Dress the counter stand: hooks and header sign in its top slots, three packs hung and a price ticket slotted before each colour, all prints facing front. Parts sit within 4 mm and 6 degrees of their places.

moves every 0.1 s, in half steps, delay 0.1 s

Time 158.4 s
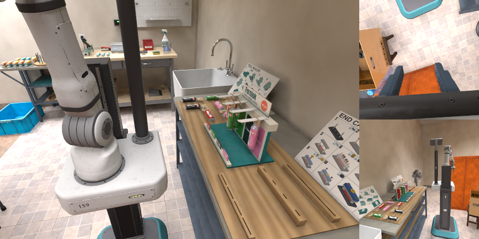C530 R418590291500600501600500492054e428477366

B484495492
B480495492
B475495492
B471496491
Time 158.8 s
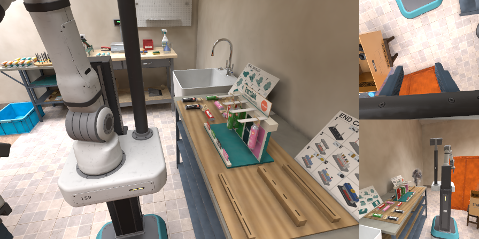C530 R417589298500600500600500492054e427477373

B467496489
B463497488
B460497488
B457498487
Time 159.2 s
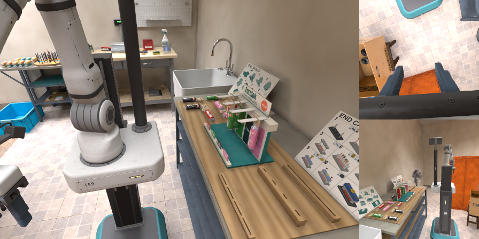C530 R414589312500600500600500492054e424477386

B453498487
B450499487
B448499487
B446500487
